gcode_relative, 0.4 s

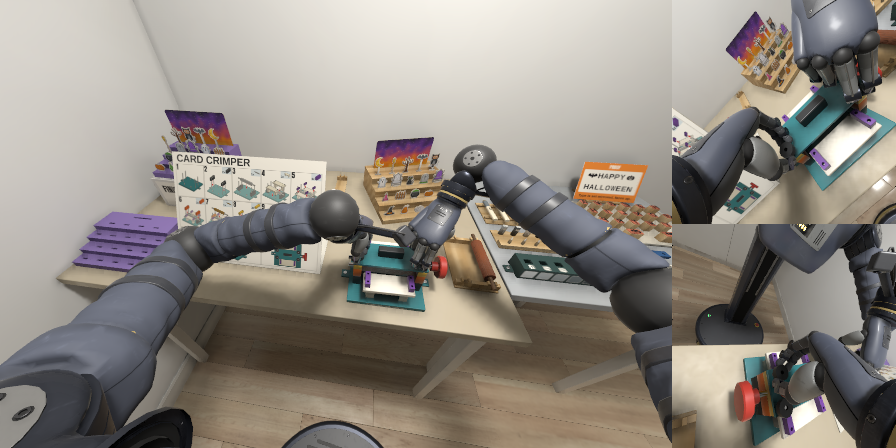R 494 -97 121, 0 2 -100, -85 53 1, 17, tips 16 31 124, 24 63 125, 6 63 124, -11 43 56, -22 42 51. L 476 52 120, 1 -2 -100, -99 12 -1, 20, tips 15 -28 124, 24 -62 126, 7 -64 125, -10 -41 61, -21 -40 55. Base. Camera 131 20 521, 72 18 -67, 25 -97 0

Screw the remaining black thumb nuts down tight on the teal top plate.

T1 G91 G1 X0.3 Y0.0 Z-2.1 A0.0 B0.0 C0.0 S2.5
T2 G91 G1 X-0.2 Y-0.1 Z-1.7 A0.0 B0.0 C0.0 S4.4
T2 M100 (thumb) 0.4 -4.3 -1.7
T2 M100 (index) 0.2 1.7 -0.6
T2 M100 (middle) -1.1 1.6 -0.9
T2 M100 (ring) 0.1 0.0 -1.1
T2 M100 (little) -0.6 0.2 -1.2
